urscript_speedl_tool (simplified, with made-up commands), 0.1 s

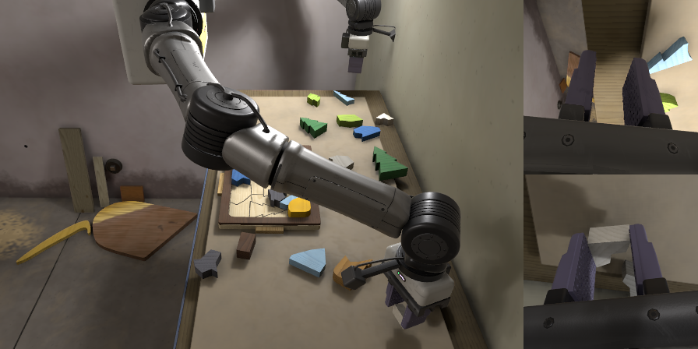R 224 595 431, -1 100 0, -36 0 93, 33. L 276 559 1255, 0 100 0, -20 0 -98, 27. Base. Camera 653, 0 61 79, 100 0 0

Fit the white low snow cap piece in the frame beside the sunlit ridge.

right: speedl(in_tool([0.010, 0.038, -0.099, 0.00, 0.00, -0.26]), a=5)
right: rq_move(182)
left: speedl(in_tool([0.000, 0.000, 0.000, 0.00, 0.00, 0.00]), a=5)
left: rq_move(182)
set_base([0.000, 0.000, 0.00])
